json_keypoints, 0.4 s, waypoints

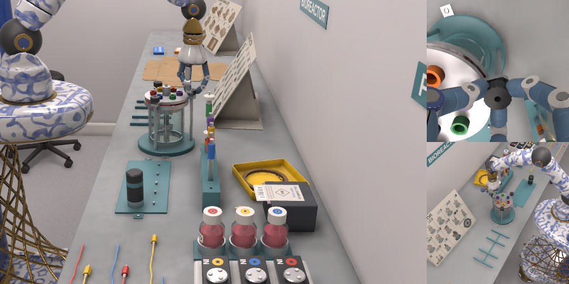R 521 148 189, -1 -1 -100, 78 -62 0, 19, tips 0 -18 145, 16 8 145, -14 9 146. Base. Camera 705 -1297 668, -7 91 -41, 100 9 3
{"arm": {"points": [522.1, 149.3, 309.2, 505.7, 160.5, 189.2, 536.5, 135.9, 189.2], "thumb": [0.0, -18.3, 145.4], "index": [16.1, 8.5, 145.0], "middle": [-13.9, 9.1, 145.6]}, "base": [0.0, 0.0, 0.000]}

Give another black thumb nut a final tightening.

{"arm": {"points": [522.2, 150.4, 309.8, 514.9, 160.0, 189.7, 529.3, 138.5, 189.9], "thumb": [0.0, 7.8, 129.9], "index": [-13.8, -7.1, 123.1], "middle": [16.7, -10.4, 120.6]}, "base": [-0.1, 0.0, 0.000]}
